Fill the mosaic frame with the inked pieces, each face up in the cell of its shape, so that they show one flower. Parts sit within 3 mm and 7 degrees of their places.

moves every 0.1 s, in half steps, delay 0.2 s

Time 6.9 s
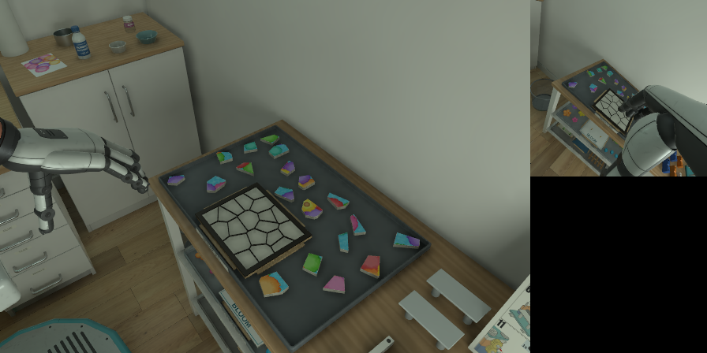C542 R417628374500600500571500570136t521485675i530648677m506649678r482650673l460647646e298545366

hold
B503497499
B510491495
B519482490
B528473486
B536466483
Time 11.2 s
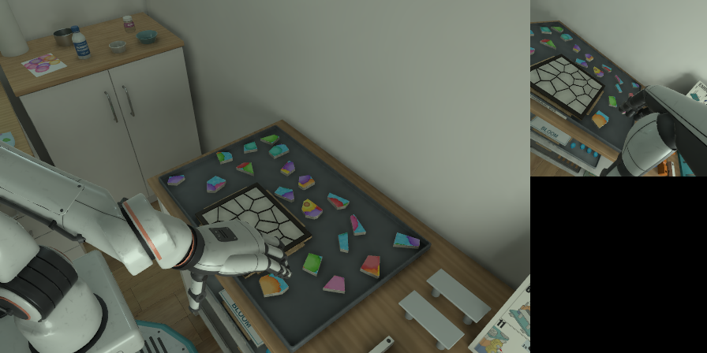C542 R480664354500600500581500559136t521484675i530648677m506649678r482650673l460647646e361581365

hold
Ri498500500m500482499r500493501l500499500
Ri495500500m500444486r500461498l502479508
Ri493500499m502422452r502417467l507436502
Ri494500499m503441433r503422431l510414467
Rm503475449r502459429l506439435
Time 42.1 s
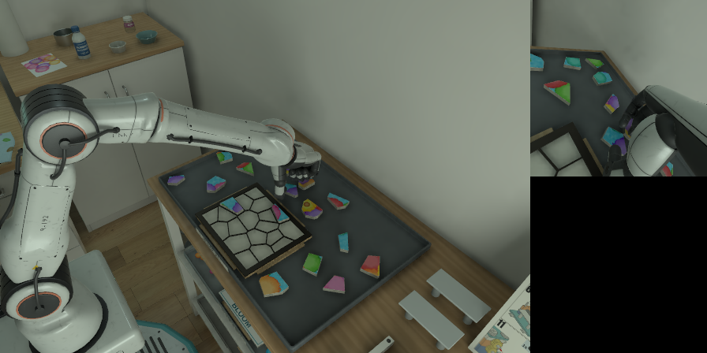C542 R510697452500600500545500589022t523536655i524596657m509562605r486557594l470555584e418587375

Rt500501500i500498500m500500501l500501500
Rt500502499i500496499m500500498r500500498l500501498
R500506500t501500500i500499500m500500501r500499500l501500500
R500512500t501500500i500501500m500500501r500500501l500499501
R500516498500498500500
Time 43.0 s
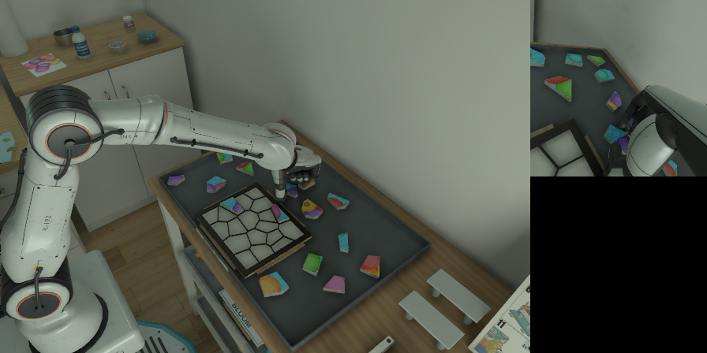C542 R510700452500600500544500590017t524539654i524593656m509562605r486557594l469555585e419588376

Rt500500499r500500499
Rt500502498i501496498m500500497r500500497l501501497
Rt500505498i501494497m500499495r500500496l501501496
Rr500500496
Rt501507498i501494498m500500495r500500496l501501496
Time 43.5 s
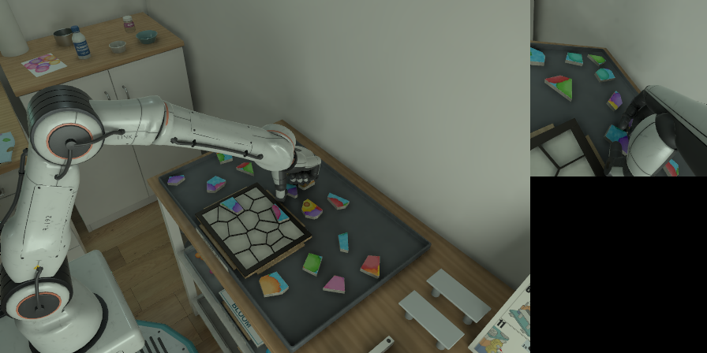C542 R510701452500600500544500590014t524540654i525590656m509562603r486557592l470556583e419588376

Rm500500495r500500496
R500496498m500500496r500500496l501501497
R500494498m500500496r499501496l500501497
R498488500m500500496r499501496l500501497
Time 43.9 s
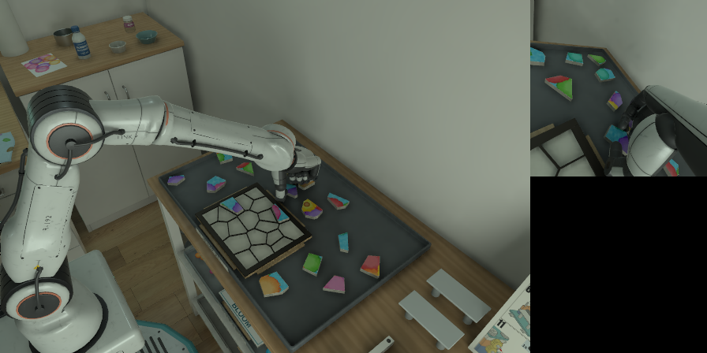C542 R510701452500600500544500590014t524541654i525591657m509561597r486557587l470557578e419588376

R498480500m500500496r500501496l500501497
R499472498m500501497r500501497l500501497
R493470496500502500500
R476472490500508500500m500502498r499502498
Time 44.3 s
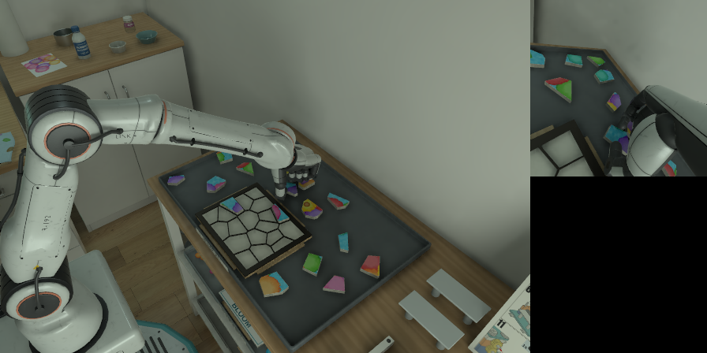C542 R510698452500600500544500590014t525541654i525591657m509561592r486558582l470558574e418587376

R455478483500516500500
R430488473500524500500
R411494467500530500500
R408498464498532500500
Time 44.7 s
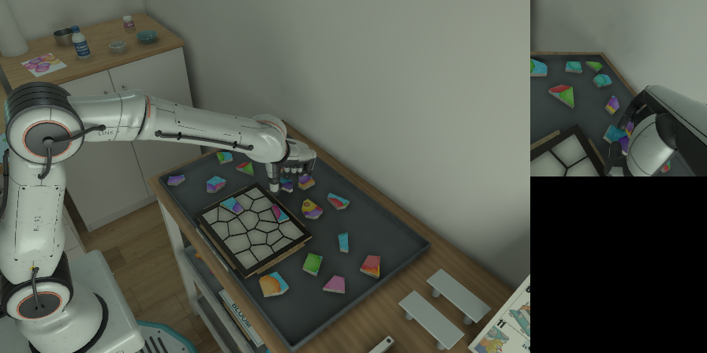C542 R504693449500600500552500585015t525541654i525591657m509564589r486560580l469559573e407583371

R412500465498530501500
R430504473498522501500
R449508480498516501500
R472510489498510501500
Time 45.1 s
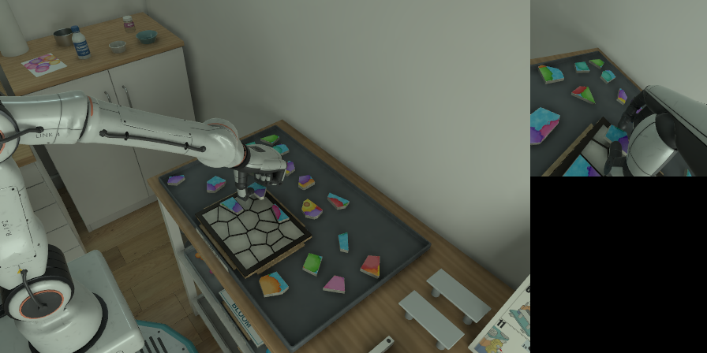C542 R483693442501600500571499570015t525541654i525591657m509564589r486560580l469559573e389578362

R489510495
R497506497
hold
hold
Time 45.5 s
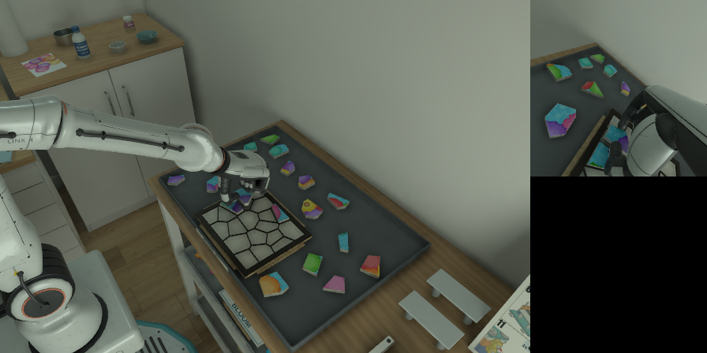C542 R479695440500600500574500567015t525541654i525591657m509564589r486560580l469559573e387578360

hold
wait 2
R500502500
R500506498
R500508498
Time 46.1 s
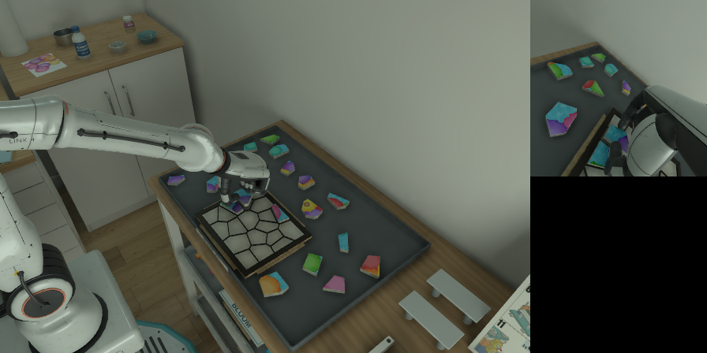C542 R479695440500600499574501567015t525541654i525591657m509564589r486560580l469559573e387578360

R500508498
R500506500
Rt500505499i500495498r500501499
R498502500t500502499i500498499
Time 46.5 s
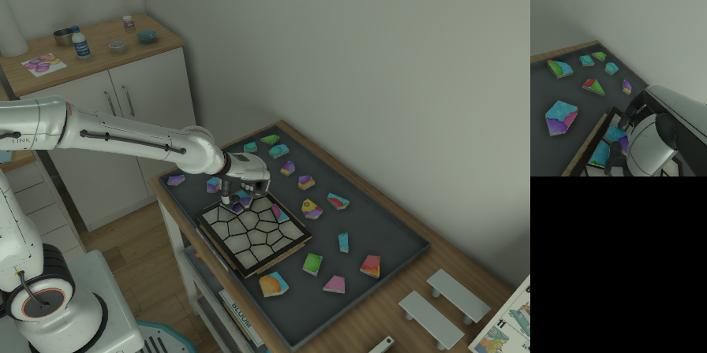C542 R479697440500600499574501567015t525541654i525591657m509564589r486560580l469559573e388578361

Rt500499500i500501500r500499500
R500500498t500498500i500502500r500499500
hold
Rt500499500i500502500m500499504r500499502l500499502
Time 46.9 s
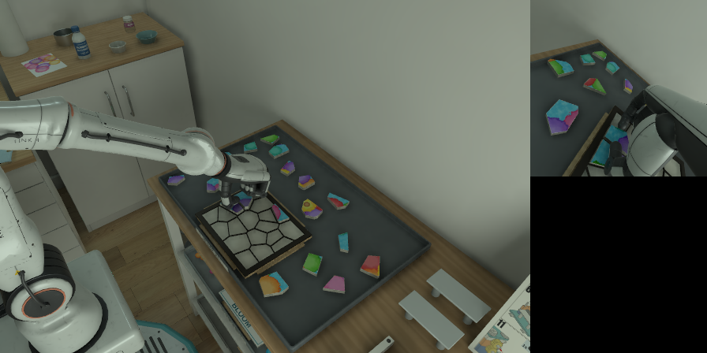C542 R479698440500600499574501567016t525540655i524591657m509564589r486560580l469559573e388578361

Rm500499508r500496504l501496504
Rt500501500m500500508r500498508l501498507
Rm500500509l501499505
Rt500504500i500497500m500499509r500501509l501500508
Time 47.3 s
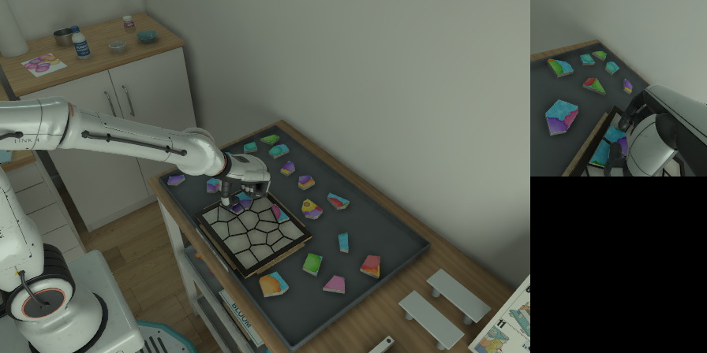C542 R479697440500600499574501567018t524539655i524593657m509562596r486556583l469556576e388578361

Rt500502499i500498499m500499506l501499505
Rt500503499i500497499m499500500r500501502l501500501
Rt500503500i500497500m500500501r500500501l500500501
Rt500499500i500498500m500500501l500500501
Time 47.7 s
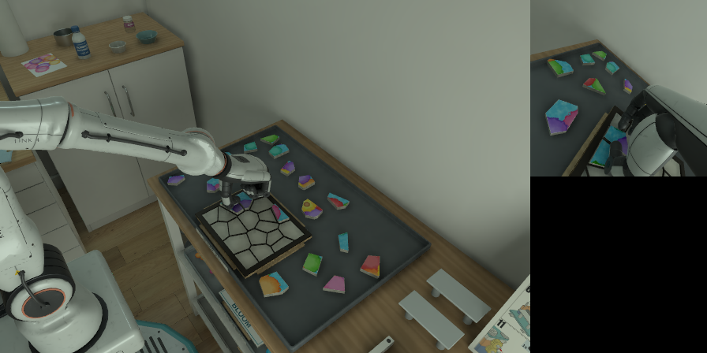C542 R479697440500600499574501567013t525542654i525591656m509561605r486557593l470555584e388578361

Rt500499500i500499500
Rt500499500i500499500
Rt500503500i500497499m500500498r500500498l500500498
R498500500500498500500t500501500i500499500m500501500r499500500l501500500
R499500498t500503499i500498499m500501500r500500499l501500499
Rt500503499i500497499m500500499r500501498l500501499
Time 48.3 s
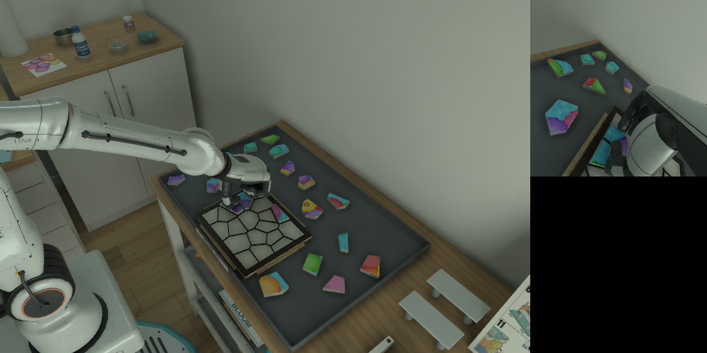C542 R479697440500600499574501567009t525544654i525588656m509561604r486557593l470555584e388578361

Rt500501500i500499500r500500499l500500499
Rt500497501i500503500m500500501r500500501l500500501
Rt499494501i499506501m500500502r500500502
Ri499506501
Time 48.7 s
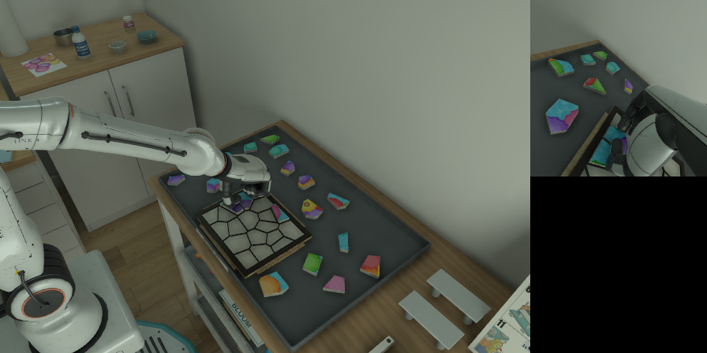C542 R479698440500600499574501568008t525545654i525588655m509561603r486557592l470556583e388578361

Rr500500501
Rt500498500
hold
hold
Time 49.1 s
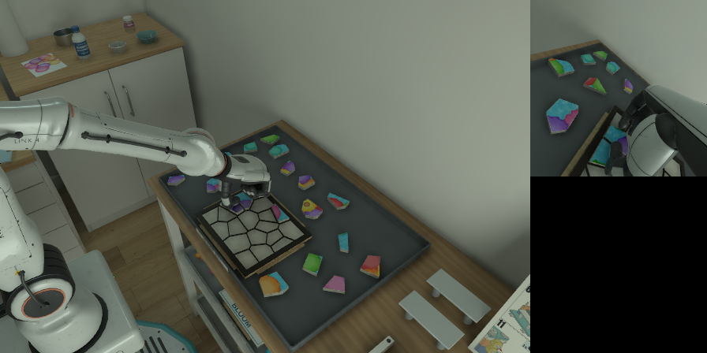C542 R479698440500600499574501568017t524539654i524593657m509561605r486557594l470556584e388578361

Ri500499500
hold
R499498498
hold
Rt500503500i500497500
Rt501505500i501495500
hold
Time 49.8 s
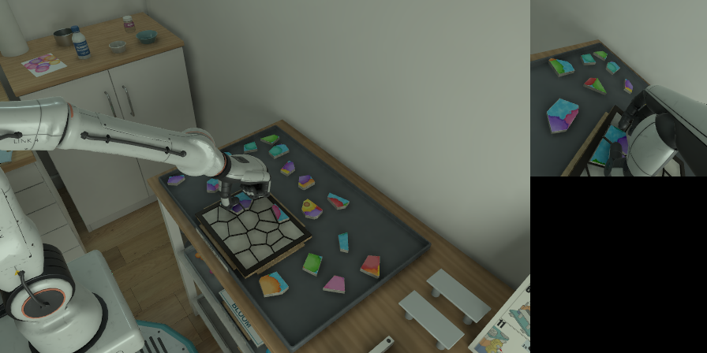C542 R479698440500600499574501568016t524540654i524592657m509561605r486557594l470556584e388578361

Rt500499500i500499499
Rt500500499i500497498m500500498r500500498l501500499
Rt500502499i500495498m500500495r500500496l501501496
Rt500504499i501495498r500500496
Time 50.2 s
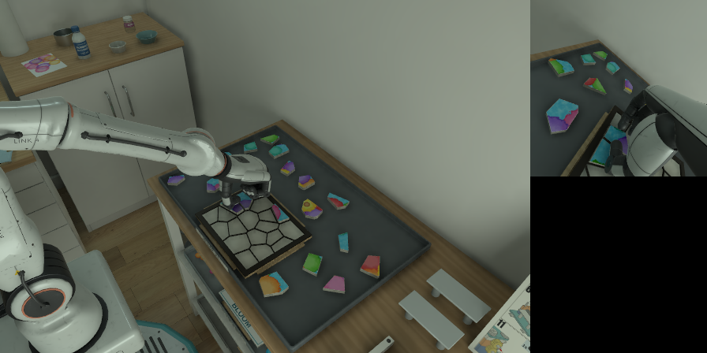C542 R479697440500600499574501568012t524543654i525590656m509562604r486557593l470556583e388578361

Rt500504499i501493498m500500495r500500496l501501496
Rt500503499m500500496r500500496l501501497
Ri501494498m500500496r500501496l500501497
Rt500502500m500500497r500500497l500500498
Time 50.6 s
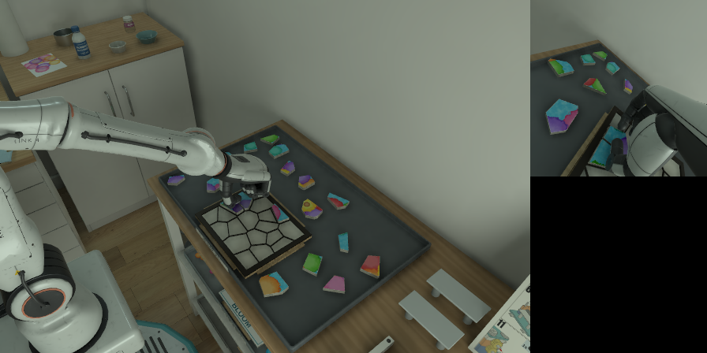C542 R480697440500600499574500568006t525547653i525588656m509562598r486557588l470557579e388578361

Rt500499501i500497499m500500501r499500500l501499500
R495502495t500495502i500502500m500500506r500500503l500499502
Rt499492502i499505501m500500509r500498505l500500505
Rt500494501i500504500m500500507r500498504
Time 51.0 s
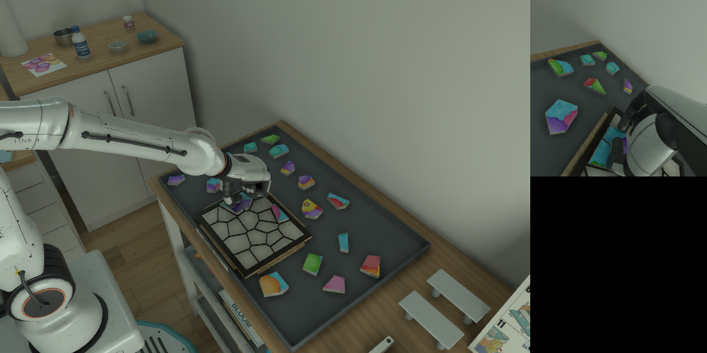C542 R479697440500600499574501568008t524546653i525589656m509561598r486557587l470557578e388578361

Rt500496501i500503500r500500503l500500502
Ri500501500r500501502l500499502
R500498500r500501502
Rt500499500r500501502l500499502
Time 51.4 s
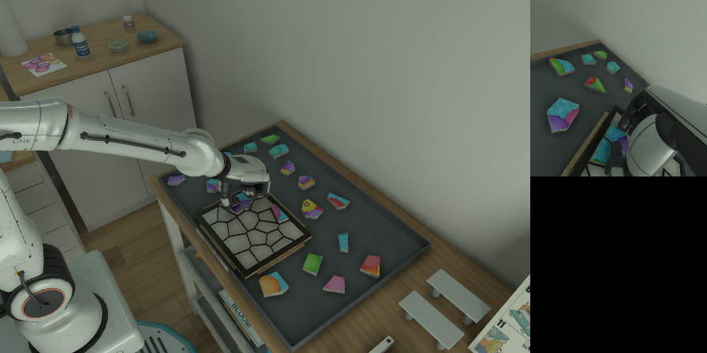C542 R479698439500600499574501568016t524540655i525594657m509561605r486556591l469556582e388578361

Rl501499502
hold
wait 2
R500492498
R500482498t500497500i500503500
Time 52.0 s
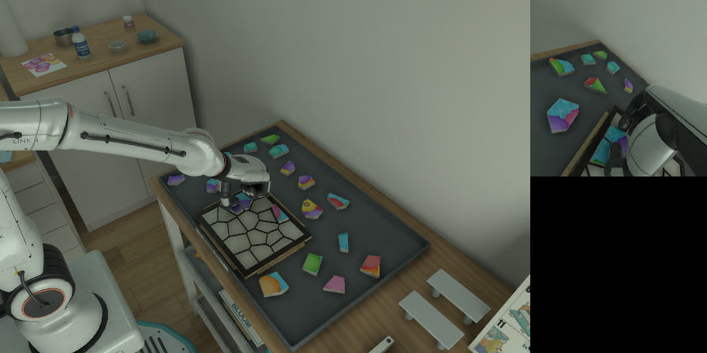C542 R479698440500600499574501568017t524539655i524594657m509561605r486557594l470555585e388578361

R500476502t499496500i499504500
R499476512500496500500
R500482535500490500500
R500492560500484500500
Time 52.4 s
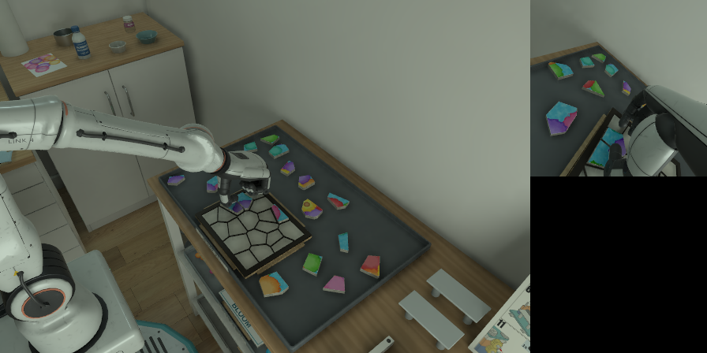C542 R479693441500600499573500568022t523536655i524597657m509561605r486557594l470555585e387578360

R500498586502478500500
R501500601502472500500
R502500605502472500500
R501502601502474500500
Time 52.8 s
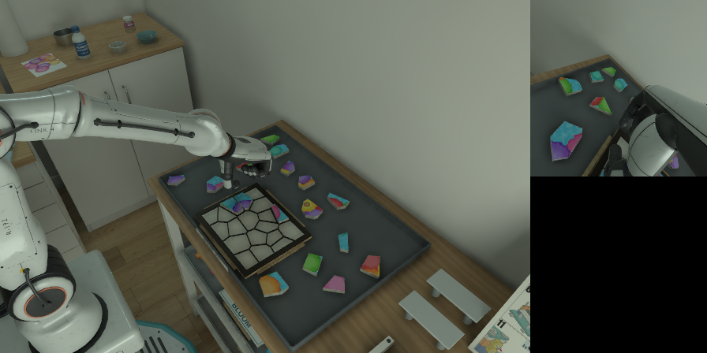C542 R479693458500600499561501579023t523536655i524598657m509561605r486557594l470555585e395580368

R498508576502480500500
R499514549504486499500
R498514524504492499500
R501510506
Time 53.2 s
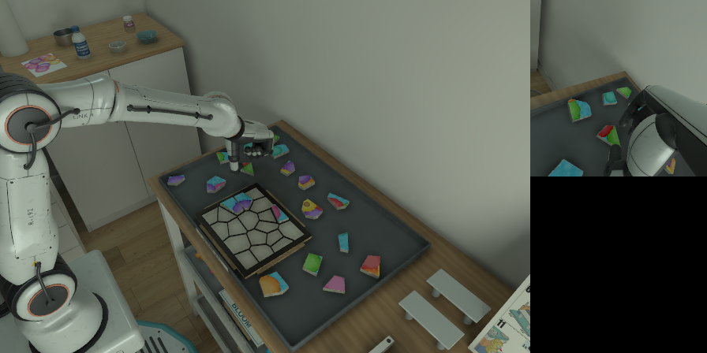C542 R480695476500600498547502588023t523536655i524598657m509561605r486557594l470555585e404583378

R500506500
hold
hold
hold
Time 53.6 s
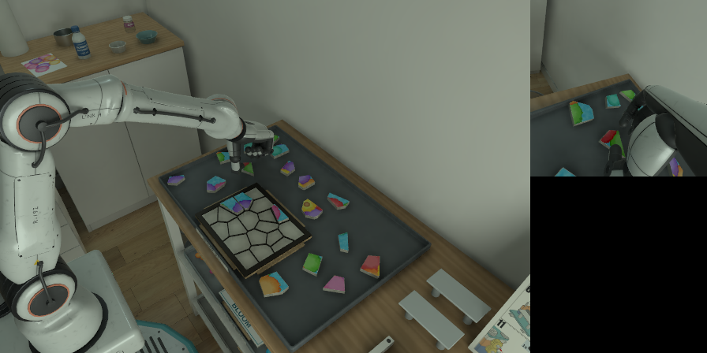C542 R480697476500600499547501588023t523536655i524598657m509561605r486557594l470555585e405584379

R501504496
R501512496
R499516496
R499514498t501506500i500497500
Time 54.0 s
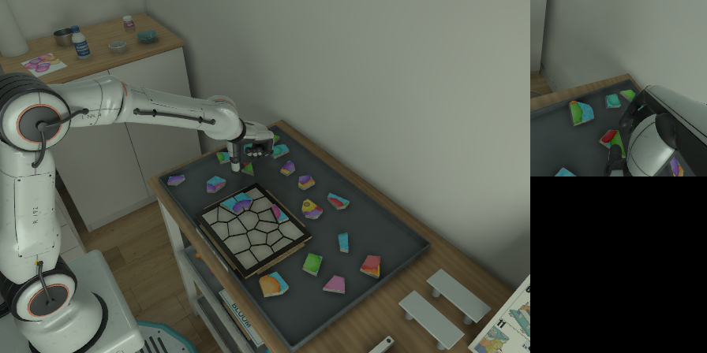C542 R480698476500600499547501588023t523536655i524598657m509561605r486557594l470555585e405584380

R500508498i501495500
R499504498t500502500i500498500
Rt500502499i500499499m500500499r499500499l500501499
Rt500504498i500497498m500500496r499500496l500501497
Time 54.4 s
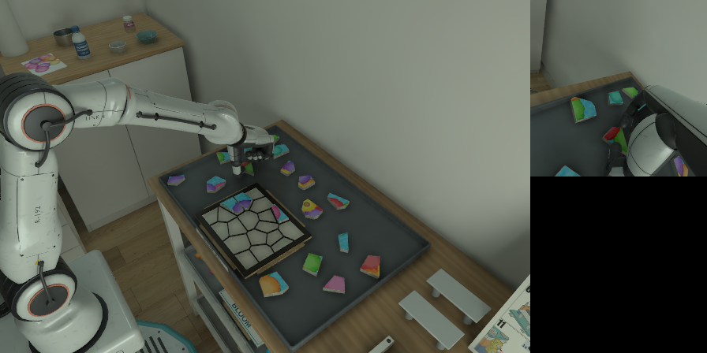C542 R480700476500600499547500588017t524539655i524595657m509561605r486557594l470555585e406584380

Rt501505498i501495498m500500495r500500496l501500496
Rm500500495r500500496l501501496
Rt501505498i501494498m500500495r500500496l501501496
Rm500500496r500501496l501501497
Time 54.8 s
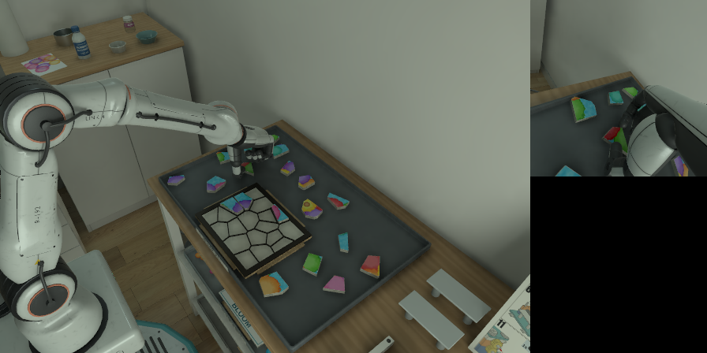C542 R480700476500600499547500588017t524540654i524595656m509561600r486557589l470556581e406584380

Rm500500496r500501496l500501497
R500496500m500500496r500501496l500501497
R500494500m500500496r500501496l500501497
R499488498m500501496r500501496l500501497
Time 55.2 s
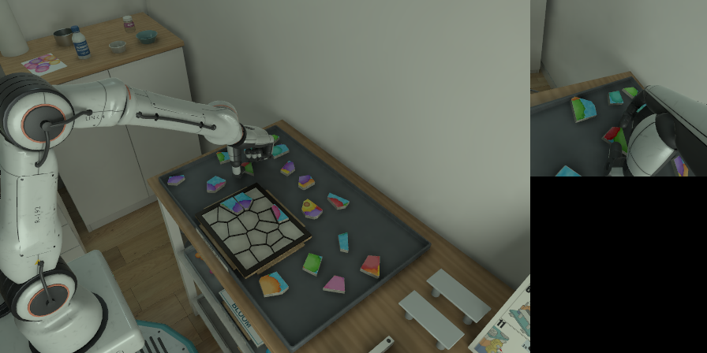C542 R480700476500600499547501588017t524540654i524595656m509562593r486558583l470558576e406584380

R499480498
R499472496500502500500m500502498r499502498l500501498
R499468496500506500500
R498470491500514500500
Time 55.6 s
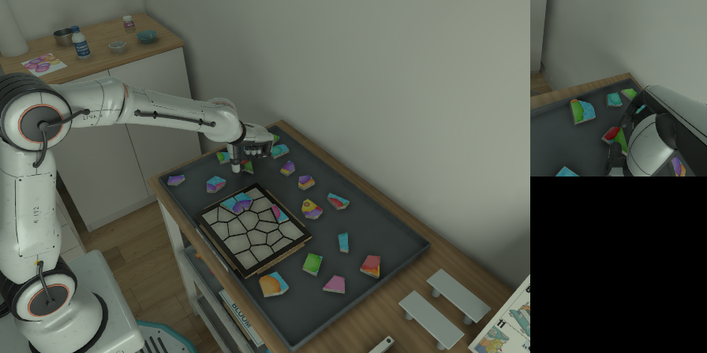C542 R480696476500600499548501588018t524540654i524595656m509563590r486560580l469559573e405584379

R495480485500524500500
R494490482500530500500
R494494480500534500500
R494498480500534500500
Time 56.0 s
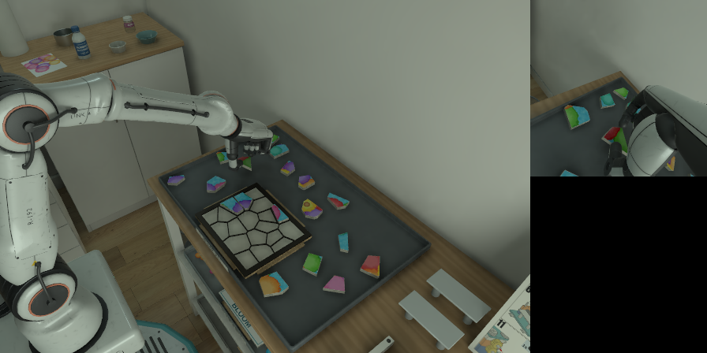C542 R479693473499600500563500577018t524540654i524595656m509564589r486560580l469560572e400582376

R492498480498534500500
R492498480498536500500
R493498478499540498500
R493500476499542498500
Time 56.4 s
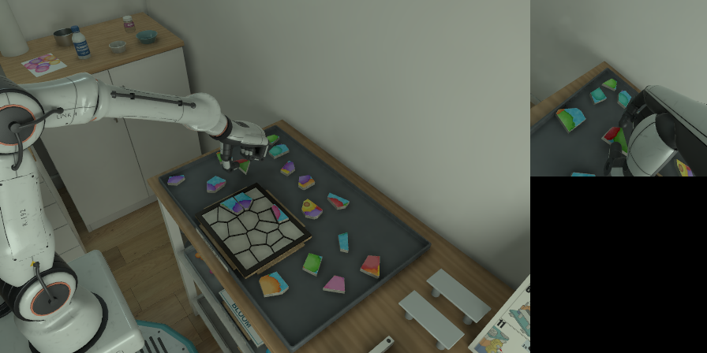C542 R478692469499600500580501560018t524540654i524595656m509564589r486560580l469560572e396581374

R492498471498550500500
R492498465498562500500
R489498460498572500500
R489500458496578499500
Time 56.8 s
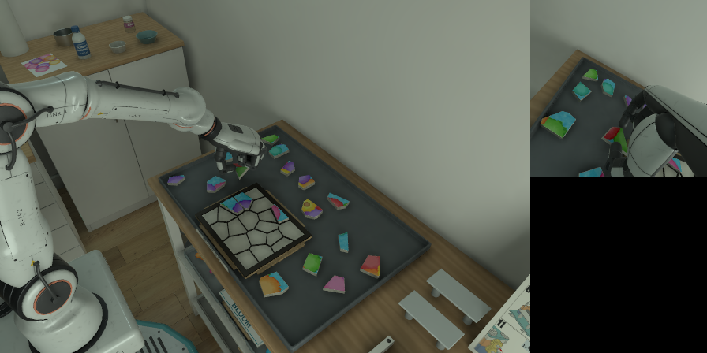C542 R476692464499600501597500526018t524540654i524595656m509564589r486560580l469560572e394580373

R488500456496584501500
R486502454496584501500
R486502454498584501500
R486502454498584501500
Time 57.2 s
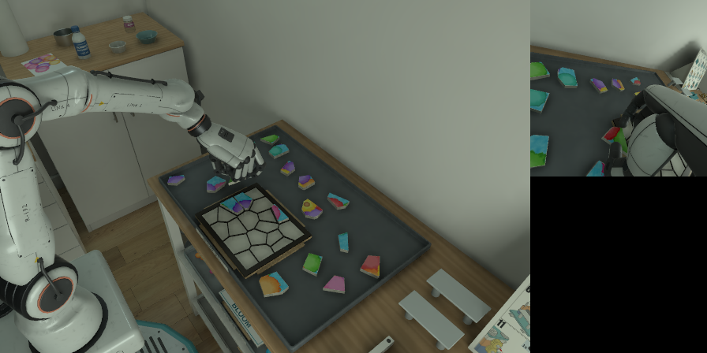C542 R474692454500600501594500466018t524540654i524595656m509564589r486560580l469560572e395582379

R486502456495582503500
R486502454495582503500
R486502454497584503500
R487500452499586504500
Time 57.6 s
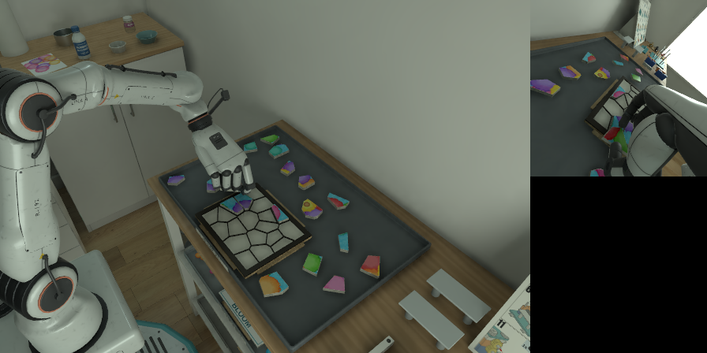C542 R471692445501600501556500417018t524540654i524595656m509564589r486560580l469560572e400585387

R486500454499584504500
R486502454499584504500
R486502454499584504500
R486502456499578504500
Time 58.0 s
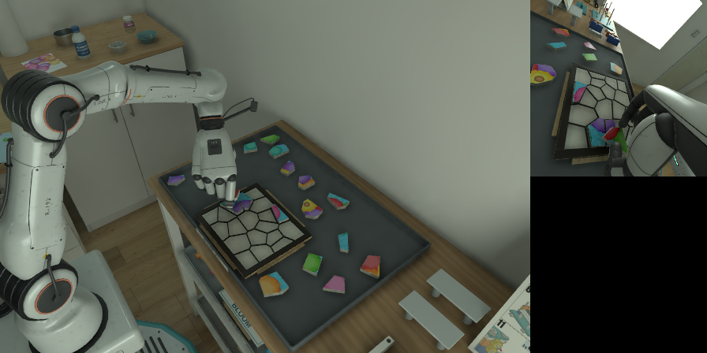C542 R469692434501600500488501401018t524540654i524595656m509564589r486560580l469560572e408588391

R489502460499568504500
R490506471499550504500
R494510482500530502500
R496510491500514502500
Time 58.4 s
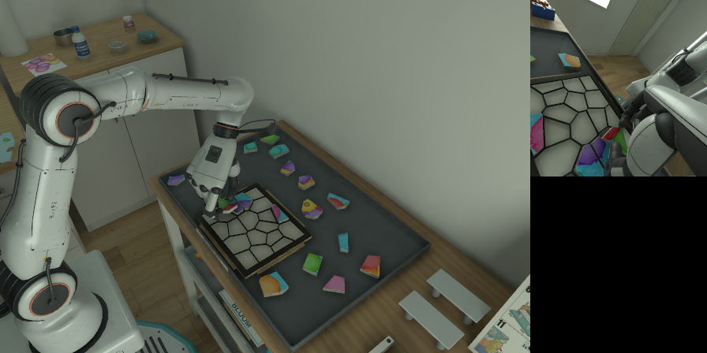C542 R466693427500600500446500416018t524540654i524595656m509564589r486560580l469560572e413590389

R497506495
hold
hold
hold
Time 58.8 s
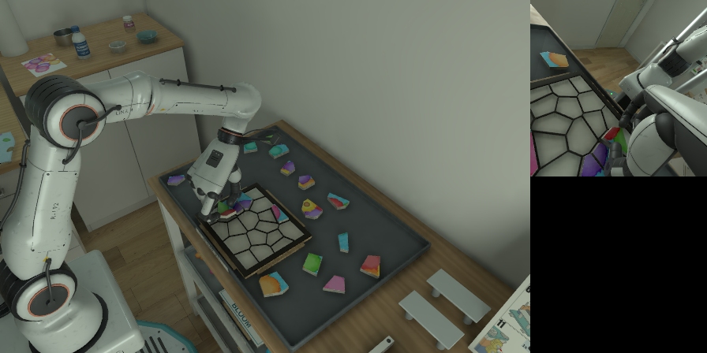C542 R466695426500600499443499418018t524540654i524595656m509564589r486560580l469560572e414590389

R500502500
R498506500
R499508498
R499508498
R500504498
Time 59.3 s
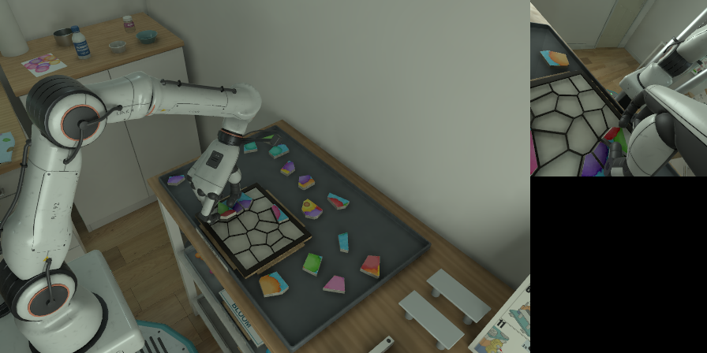C542 R466696426500600499443499418018t524540654i524595656m509564589r486560580l469560572e414590389

R500502498t500504499i501496499r500501500
R499502498t500501500i500499500
R499502498t500499500i500501500r500499500
Rr500499500
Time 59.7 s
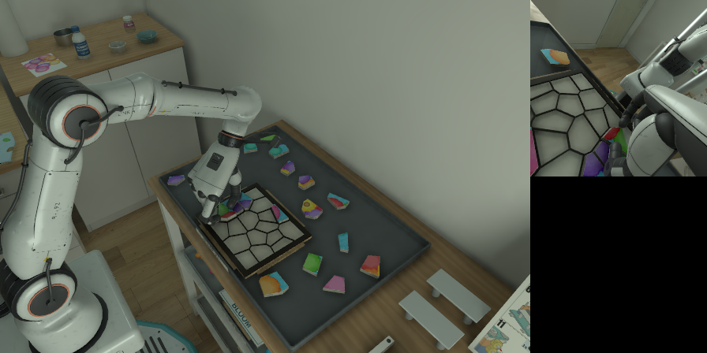C542 R466697426500600499443499418018t524540654i524595657m509564589r486561580l469560572e415591389

hold
Rt500498500m500498507r500499506l501498505
Rm500499508r500499505l500498504
Rm500500509r500498510l501497508
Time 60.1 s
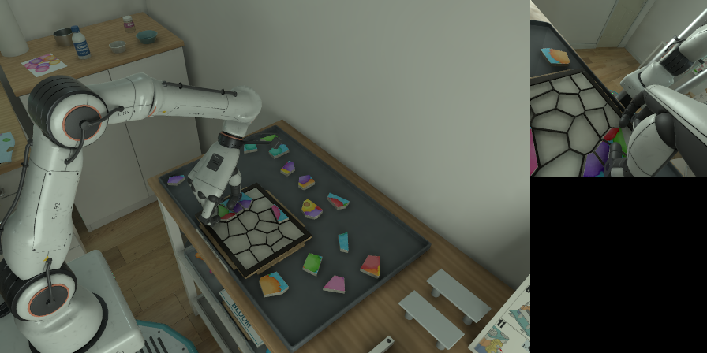C542 R466697426500600499443499418020t524538654i524596656m509563591r486559581l469559574e415591389

Rm500500508l500500505
Rm499499507r500499506l500501504
R498490500r500500503l500500502
R498482500t499498500i499503500m500500502r500500502
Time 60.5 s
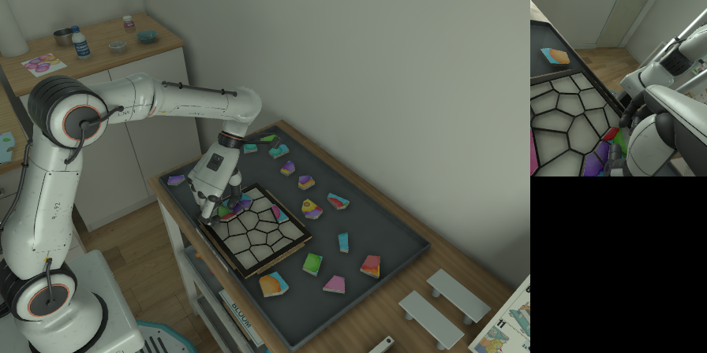C542 R466697426500600499443499418021t524537654i524596656m509562603r486557592l469557581e415591389

R498476501500496500500t499497500i499504500l501499501
R498476508500486500500l501499501
R492484525500466500500t500498500l501499501
R486494542500446498500l500499501
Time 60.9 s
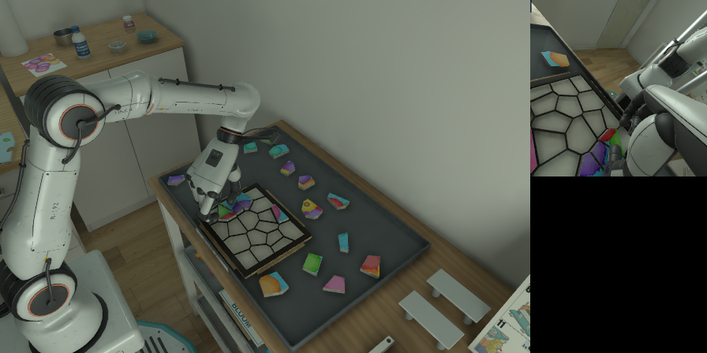C542 R466693427499600500447499415025t523535654i523600656m509562605r486557593l470556583e413590389

R480498557500428498500l500500501
R478498565500416500500
R478498567500412500500
R479498569500410498500
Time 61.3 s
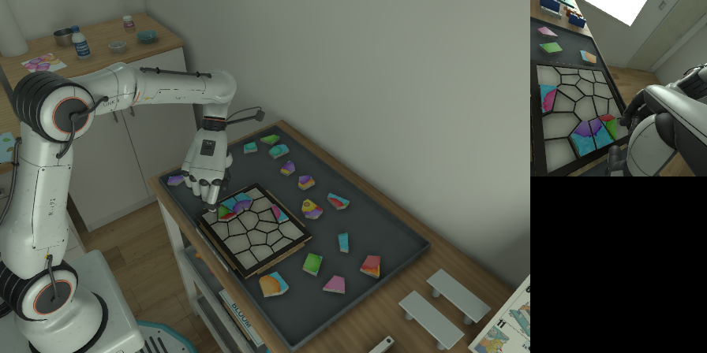C542 R462692439499600499495499400026t524533654i523600656m509562605r486557594l469555584e406589393

R480498565502414499500
R479500561502420499500
R483508547502438499500
R488514532502456500500
